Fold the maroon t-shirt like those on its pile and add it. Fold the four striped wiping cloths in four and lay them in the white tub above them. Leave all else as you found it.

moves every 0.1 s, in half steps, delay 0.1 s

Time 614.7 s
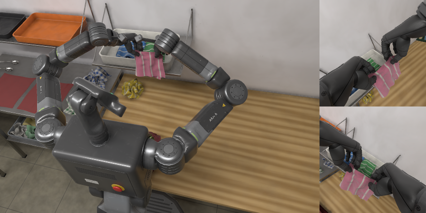C552 R478699476475596514507488599000t517544622i520558626m504557624r488567621l472555609e546699412 L457699481528596497448512415001t516456622i521440625m504440625r488437621l472443609e360693462

hold
R492496506 L490496506
R482494514500502498500 L482494516500498502500
R474494526498502498500 L474494530
R469494536498504498500 L469494542500498504500
R477498544498504498500 L475496548
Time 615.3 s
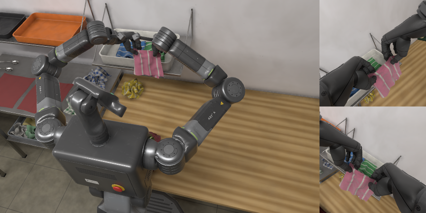C552 R474699480476596513508489599000t517544622i520558626m504557624r488567621l472555609e541697417 L453699485527596497449512415001t516456622i521440625m504440625r488437621l472443609e358694461

R485500548 L485498550498498502500
R497502552 L495502552
R505506554 L503506554
R511508556500500500500 L507508556
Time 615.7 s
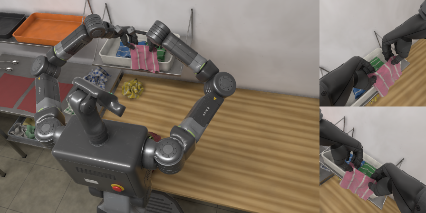C552 R471699490477597512509490599000t517544622i520558626m504557624r488567621l472555609e536696421 L450699496526596496449510414001t516456622i521440625m504440625r488437621l472443609e359695462

R513510556 L509510556
R513512554 L511512554500500502500
R513514552500502500500 L511514552
R513514550498502500500 L511514550
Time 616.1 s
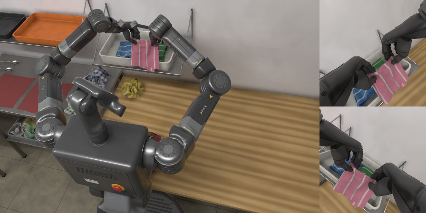C552 R473701501477597512509490599000t517544622i520558626m504557624r488567621l472555609e532697424 L452702507525597495449509414001t516456622i521440625m504440625r488437621l472443609e364696463

R515514546 L511514546e524498504
R513518544498500500500 L511516544500500502500
R513520540 L511518540498500502500
R513522538498500500500 L511522538
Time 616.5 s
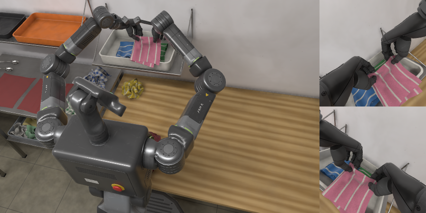C552 R475705511477597510510492599000t517544622i520558626m504557624r488567621l472555609e527698426 L454705517525597494449508415001t516456622i521440625m504440625r488437621l472443609e369696464

R513524536e484504508 L511524536498498502500
R512526534498500500500e482500510 L510526534
R512526530498500500500 L510526530498500502500
R510524526498500502500 L508524526
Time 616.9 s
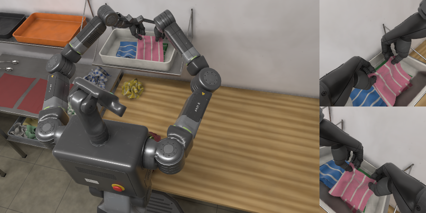C552 R478710518477597508510494599000t517544622i520558626m504557624r488567621l472555609e524698428 L457710524523597493449506414001t516456622i521440625m504440625r488437621l472443609e374697465

R510528522498500500500 L506526522498500500500
R508526520 L506526518
R508524518498500500500 L506524518500500502500
R506524516 L504522516500500502500
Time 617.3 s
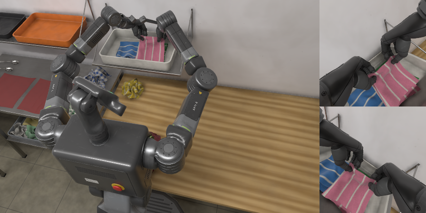C552 R479716523477597507509495599000t517544622i520558626m504557624r488567621l472555609e521700430 L458716529523597491449504414001t516456622i521440625m504440625r488437621l472443609e378699465

R506524514 L504522516498500502500
R506524512498500500500 L504522514
R506524512 L504524512
R506522510 L502524508
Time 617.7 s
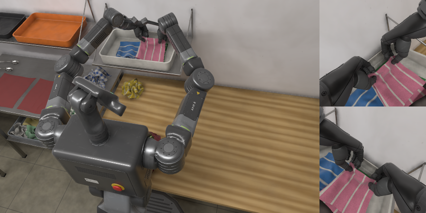C552 R480721526476597505509497600000t517544622i520558626m504557624r488567621l472555609e518701431 L459721532522597490449503414001t516456622i521440625m504440625r488437621l472443609e381700465

R504522506 L500522506498500502500
R502518504498502500500 L500516504
R502514500 L500512502
hold
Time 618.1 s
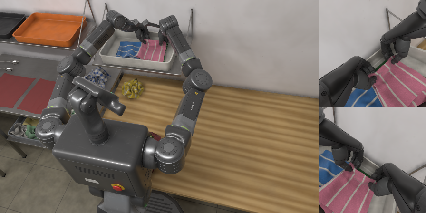C552 R480725528476597504510498599000t517544622i520558626m504557624r488567621l472555609e517703432 L459725534521597489449501414001t516456622i521440625m504440625r488437621l472443609e383702465

R502500496
L500496496
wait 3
R504496498t500512495i500488496r500499500 L500496498t501491497i499510497m500504499
R504496500t499503499i500493498m500500499r500497501l500503500 L500496500t501493497i499509497m500503499
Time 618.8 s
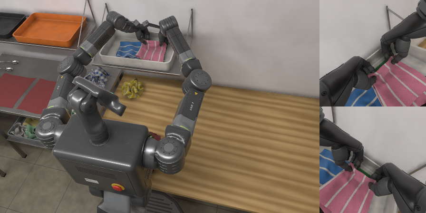C552 R480726528476597504510498599000t517543622i520558626m504557624r488567621l472555609e517703431 L459726534521597489449501414001t516456622i521440625m504440625r488437621l472443609e383702465

R504496502t498494501i500500499m500503500r499495501l500506500 L500496502t501497499i499507498l500499500
Rt498490502i500502500m500503501r499495501l501506500 Lt500506501i500502499m501500500r499500501l500495500
R504496500t497488502i500505500m500505501r500499500l500507500 L500496500t499511502i500498500m500498500l500493500
R502496500i500504500m500503501r501500500 L502496500t499512502
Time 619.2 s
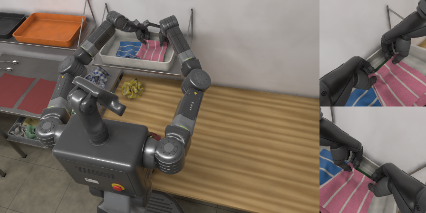C552 R481726529476597504510499599008t516537624i521559625m504559625r487562622l473560609e516703432 L459726535521597489449501414003t515459622i521442625m504440625r488437621l472440609e384702465

R500496502t499495500i500504499m500504500r500503500l500505500 L502496500t500510502i500495501m500496501r500499500l501495500
R500498502i500502500m500502500r500502500 L502498500t500505501
R500498502t500497500i500504500m500504500r500504500l500504500 L502498502t500504500i500496500m500496500r500497500l500496500
R502496500 L502496502
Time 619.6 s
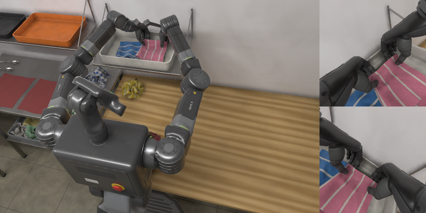C552 R481726530476597504510498599019t515530624i521564625m504563625r488564622l473566609e515702432 L459726536521597489449501414019t515470625i521437625m504436626r487436622l473434609e385702465

R504490502m500502500r500502500 L500490502
R504486502 L500484504
R504480504 L500478504
R504476502 L500476504
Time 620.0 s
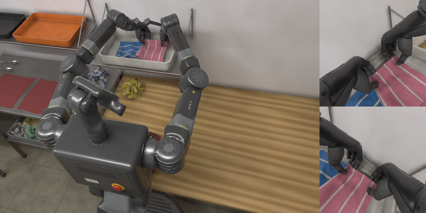C552 R482724531476597504510498599023t514528624i521566625m504566625r488566622l472568609e513701433 L460724538521597489449501414023t515472624i521434625m504434625r487434622l472432609e388700465

R502470502 L500472502
R500466502 L500468502
R500460498 L500460498
R500454492 L498454494
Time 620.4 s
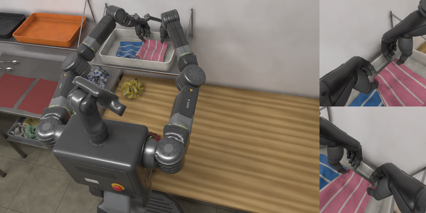C552 R482719533476597504510499599023t514528624i521566625m504566625r488566622l472568609e510696433 L460719539521597489449501414023t515472624i521434625m504434625r487434622l472432609e391695464

R496448486 L498446486
R496444482 L494444480
R498456476502498500500 L492456478502498498500
R502472470 L486472476
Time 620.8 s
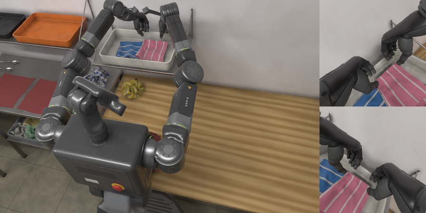C552 R482709531476597504510498599023t514528624i521566625m504566625r488566622l472568609e510691433 L459709537521597489449502414023t515472624i521434625m504434625r487434622l472432609e390691464

R505480462504498500500 L482478470504500498500e452504503
R505476454506498500500e556508481 L479476462504500498500e442502503
R505472446508496500500e562504477 L475472456506500496500
R505470446506496500500e552506475 L475470454506500496500
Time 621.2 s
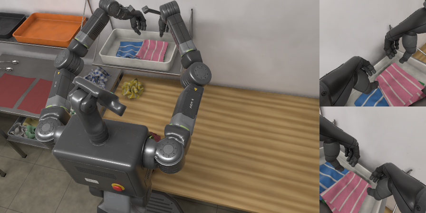C552 R483705524476597507509495599023t514528624i521566625m504566625r488566622l472568609e521693429 L456704531523597492449505414023t515472624i521434625m504434625r487434622l472432609e378692464

R503476454504496500500e536502483 L479476462
R502482466504498500500e524506488 L484482472502500498500
R502490482e512504494 L492490486
hold
